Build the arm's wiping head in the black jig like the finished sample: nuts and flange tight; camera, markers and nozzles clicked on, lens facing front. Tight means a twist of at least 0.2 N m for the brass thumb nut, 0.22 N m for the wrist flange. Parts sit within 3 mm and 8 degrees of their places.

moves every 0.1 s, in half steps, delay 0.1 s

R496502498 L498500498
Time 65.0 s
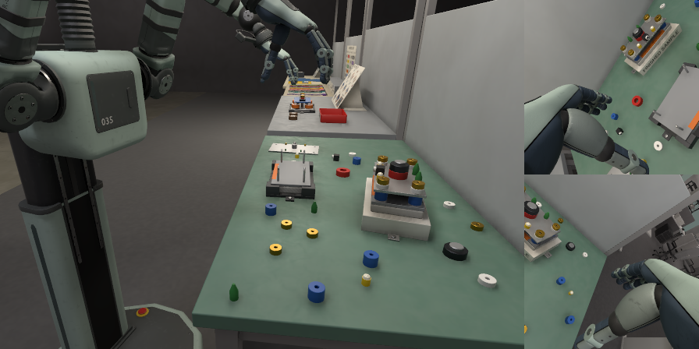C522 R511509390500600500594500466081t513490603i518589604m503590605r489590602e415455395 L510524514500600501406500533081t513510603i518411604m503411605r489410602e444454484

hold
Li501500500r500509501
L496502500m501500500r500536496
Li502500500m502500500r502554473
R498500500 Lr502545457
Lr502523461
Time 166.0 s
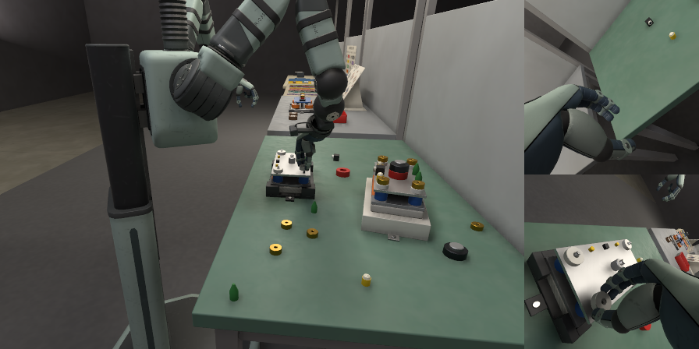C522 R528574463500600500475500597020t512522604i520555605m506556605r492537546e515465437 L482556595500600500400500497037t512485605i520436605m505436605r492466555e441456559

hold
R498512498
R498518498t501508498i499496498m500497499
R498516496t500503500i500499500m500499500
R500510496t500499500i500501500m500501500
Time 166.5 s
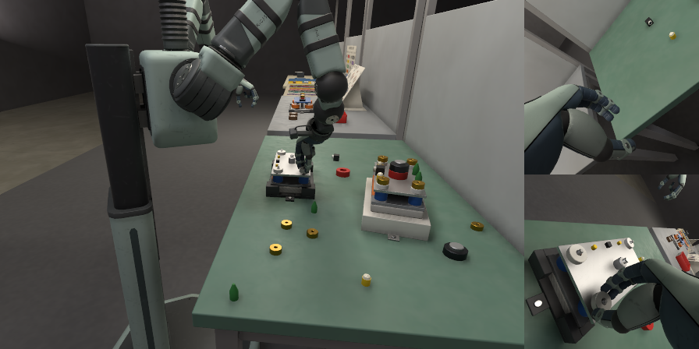C522 R527577463500600500475500597021t511522604i520555605m506556605r492537546e516467437 L482556595500600500400500497037t512485605i520436605m505436605r492466555e441456559

hold
R498502498t500499500i500501500
Rt500499500m500501500
Rt500497500i500503500m500503500
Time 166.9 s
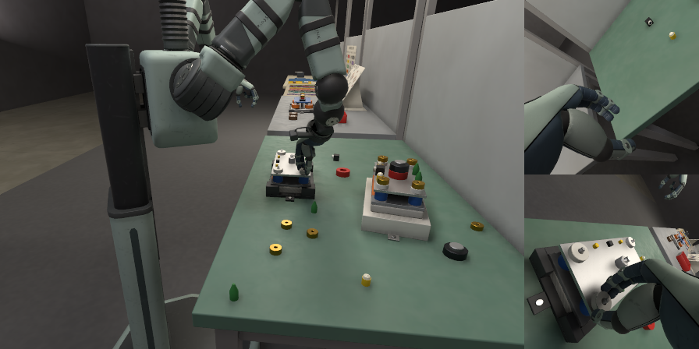C522 R528577463500600500475500597024t511521604i520557605m506557605r492537546e517467437 L482556595500600500400500497037t512485605i520436605m505436605r492466555e441456559

Rt501494500i500507500m500507500r500499502
Rr500498505
Rr500498506
Rt501498500r500498506
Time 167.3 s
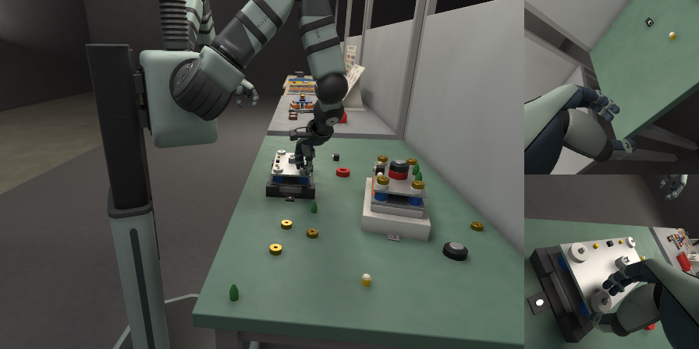C522 R528577463500600500475500597035t512516604i520563605m506564605r492535550e517467437 L482556595500600500400500497037t512485605i520436605m505436605r492466555e441456559

R500490494i500501500r500499504
R499466484r500500503
R497462460500502500500t500499500
R497484428500504500500r500500501
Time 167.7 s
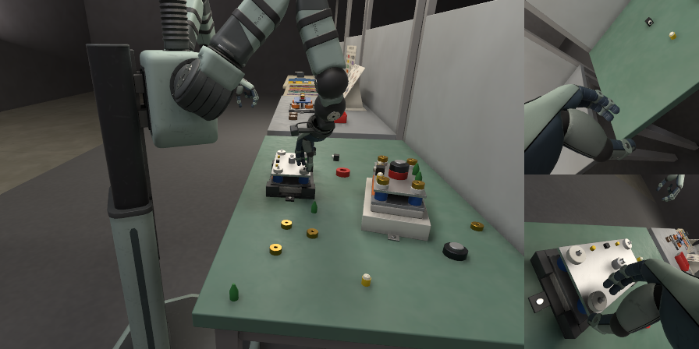C522 R528573461501600500475500597037t513515604i520564605m506565605r492534555e514465436 L482556595500600500400500497037t512485605i520436605m505436605r492466555e441456559

R499508404500506500500
R499522398500506502500
R499528398500506500500
R499530400500506500500
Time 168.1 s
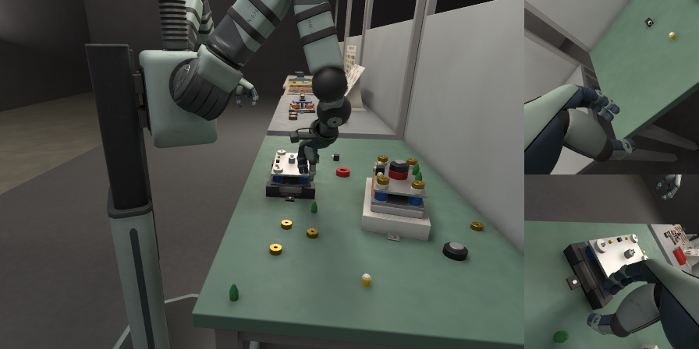C522 R527574442500600501479499598038t512514604i520564605m506565605r492534555e514464424 L482556595500600500400500497037t512485605i520436605m505436605r492466555e441456559

R497530400500506500500
R497530402500506500500
R497534406498506500500
R498536410498506500500
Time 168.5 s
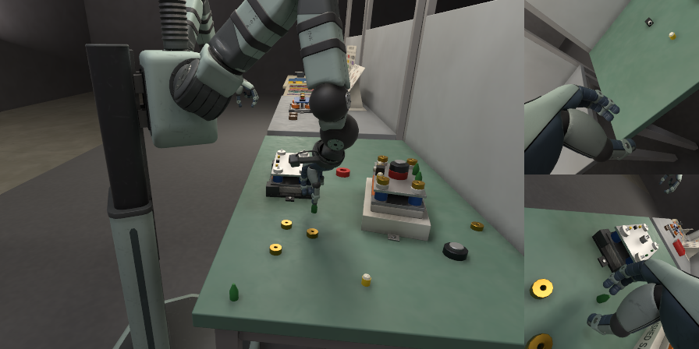C522 R527580422500600501484499599038t512514604i520564605m506565605r492534555e517469411 L482556595500600500400500497037t512485605i520436605m505436605r492466555e441456559

R499534428498506500500
R499532452500506500500
R498526474
hold
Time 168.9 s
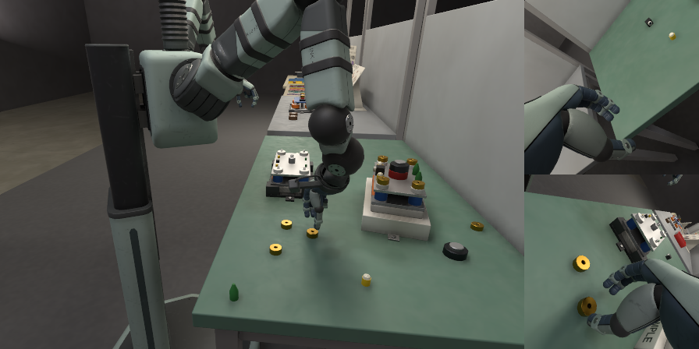C522 R526587408500600501488499599038t512514604i520564605m506565605r492534555e520476400 L482556595500600500400500497037t512485605i520436605m505436605r492466555e441456559

hold
hold
hold
R498502500500502500500
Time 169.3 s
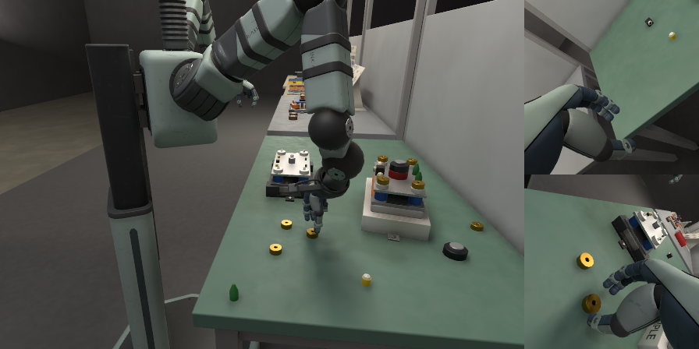C522 R526588408500600501488499599038t512514604i520564605m506565605r492534555e520478399 L482556595500600500400500497037t512485605i520436605m505436605r492466555e441456559

hold
R498500502
hold
hold
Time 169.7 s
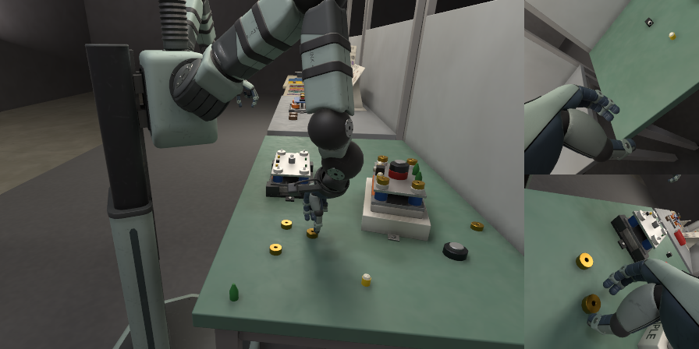C522 R526588408500600501489499599038t512514604i520564605m506565605r492534555e520478399 L482556595500600500400500497037t512485605i520436605m505436605r492466555e441456559

hold
R498510498
R498518498
R496524498
R496526500t500502500i500498500m499498500
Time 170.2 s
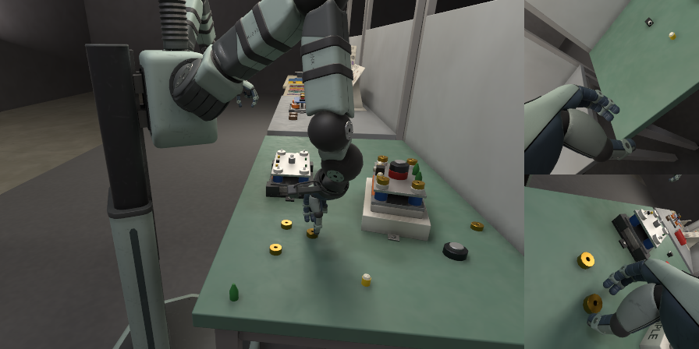C522 R526589408500600501489499599038t512514604i520564605m506565605r492534555e521479398 L482556595500600500400500497037t512485605i520436605m505436605r492466555e441456559

R498522500t500505500i500494500m499495500
R498514500t500509500i500491500m500492500
R498508500t500510500i500494500m500495500
Rt500504500i500494500m500495500
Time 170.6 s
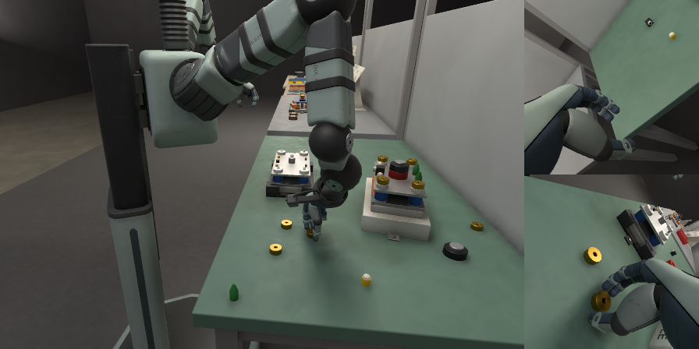C522 R526593408500600501489499599029t512518604i520559606m505560605r492534555e522482397 L482556595500600500400500497037t512485605i520436605m505436605r492466555e441456559

Rt500504500m500495500
Rt500502499m500498499
Rt501508498i499496499m500498499r500500498
Rt501513496i499495498m500496498
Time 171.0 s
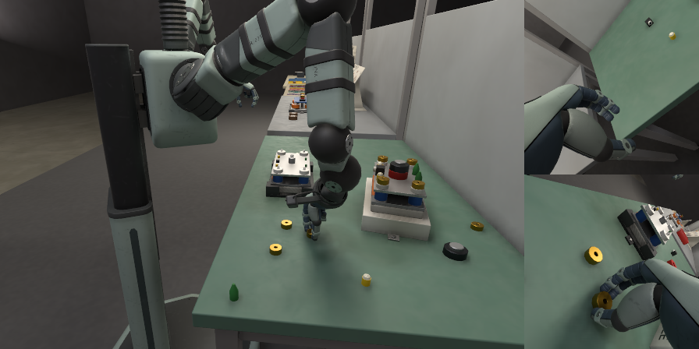C522 R526594408500600501489499599021t512522605i520555606m505556606r492534555e523482397 L482556595500600500400500497037t512485605i520436605m505436605r492466555e441456559

R498496502r500500497
R501472516t501513497i499493498m500494498
R504446534t501512497r500500498
R508438564i499492498r500500498
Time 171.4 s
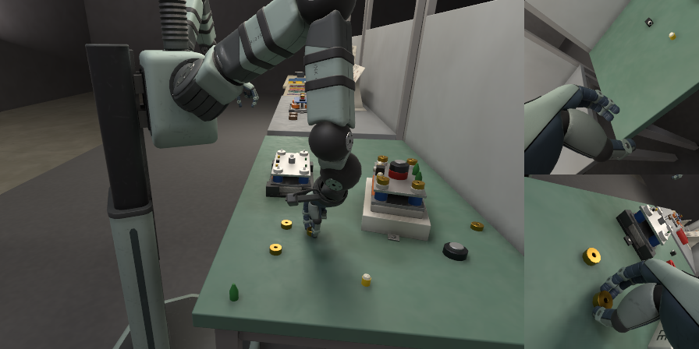C522 R526591409500600501489499599019t512524604i520555605m505556605r492534553e522480398 L482556595500600500400500497037t512485605i520436605m505436605r492466555e441456559

R510446589r500500498
R513456603
R515460605t502512497r500500498
R511462605
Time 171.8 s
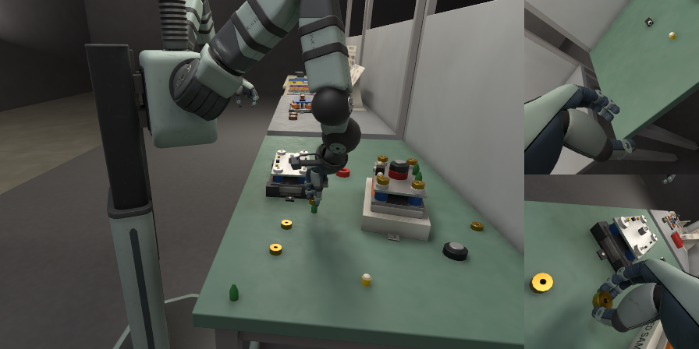C522 R529580426500600500489500599019t512524604i520555605m505556605r492534551e518470411 L482556595500600500400500497037t512485605i520436605m505436605r492466555e441456559

R507464606
R501464606r500501498
R495464605
R487464605
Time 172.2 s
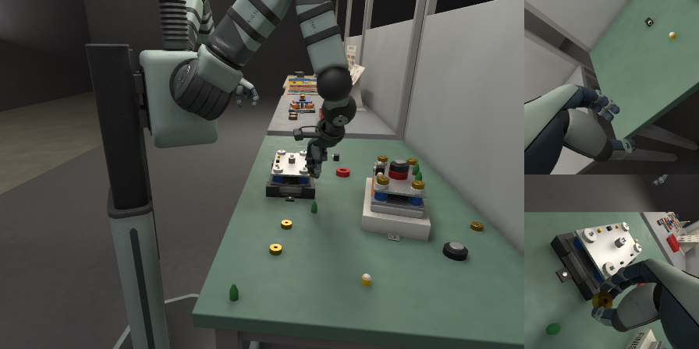C522 R532572448500600500488500599019t513524604i520555605m505556605r492534549e513463424 L482556595500600500400500497037t512485605i520436605m505436605r492466555e441456559

R481464604e457476567
R473464600r500501499
R467464599
R461466599
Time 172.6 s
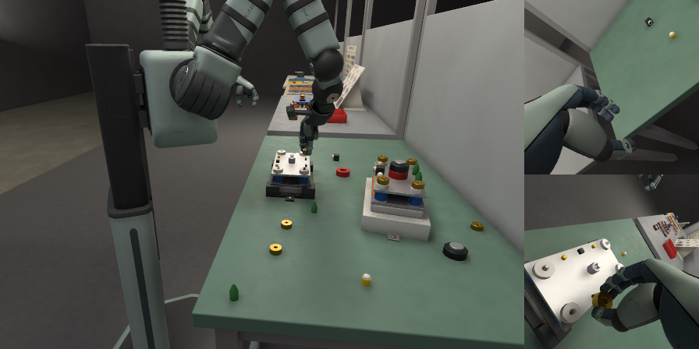C522 R529564470500600500489500599019t513524604i520555605m505556605r492535547e504458438 L482556595500600500400500497037t512485605i520436605m505436605r492466555e441456559

R457470597
R453482598e453494545
R452500594e480500525
R461530579e513514519
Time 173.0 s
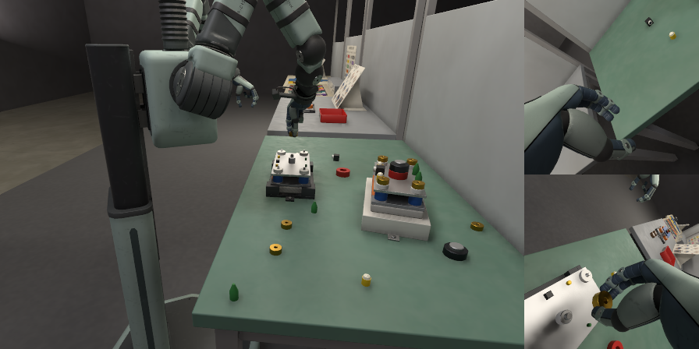C522 R520558491500600500488500599019t513524604i520555605m505556605r492536547e493456449 L482556595500600500400500497037t512485605i520436605m505436605r492466555e441456559

R472554558e544526521
R484560531e546530523
R493548511e533526520
R498528498e517516511
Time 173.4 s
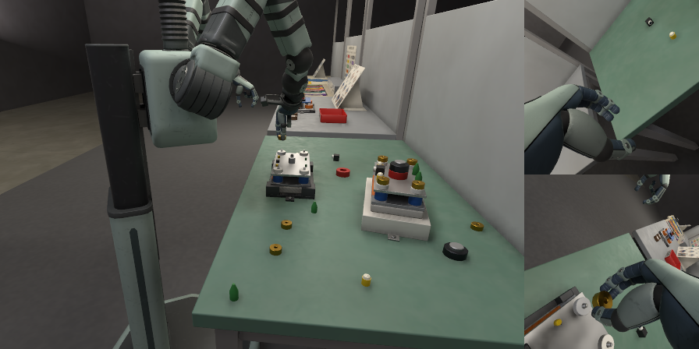C522 R514566505500600500489500599019t513524604i520555605m505556605r492536547e499460454 L482556595500600500400500497037t512485605i520436605m505436605r492466555e441456559

R498510496500500500500
hold
hold
hold
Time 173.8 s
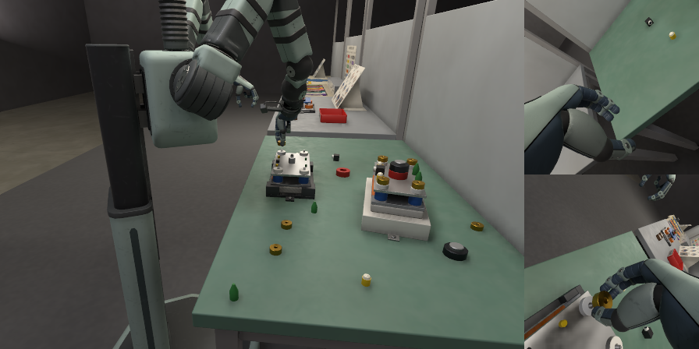C522 R514569505500600500489500599019t513524604i520555605m505556605r492536547e501462455 L482556595500600500400500497037t512485605i520436605m505436605r492466555e441456559

hold
R500500496
R500500494
hold
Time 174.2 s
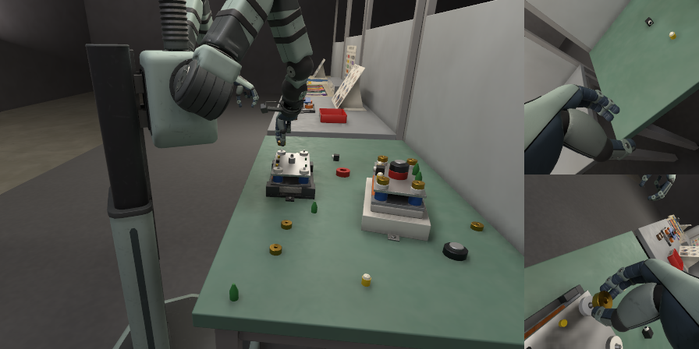C522 R514570505500600500489500599019t513524604i520555605m505556605r492536547e501462455 L482556595500600500400500497037t512485605i520436605m505436605r492466555e441456559

R500502496
hold
hold
R498508498
R498516500
